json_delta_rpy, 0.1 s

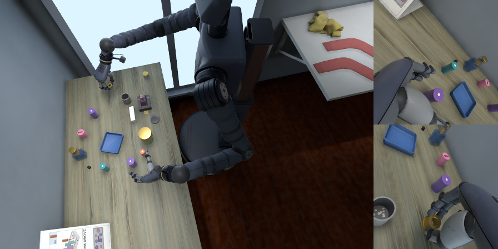R 604 -29 109, 0 0 -100, 48 88 0, 17, tips 15 29 124, 24 61 125, 6 62 125, -9 41 58, -21 40 53. L 373 416 147, 64 -70 -32, -58 -71 40, 96, tips 15 12 123, 21 -106 124, 4 -106 125, -13 -107 122, -28 -104 102. Base. Camera 120 673 1107, 5 -43 -90, -100 -4 -3

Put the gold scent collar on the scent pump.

{"right": {"position": {"x": -22.1, "y": 6.5, "z": 6.4}, "rotation": {"roll": -0.1, "pitch": 0.1, "yaw": 7.2}, "grip": 0.02}}
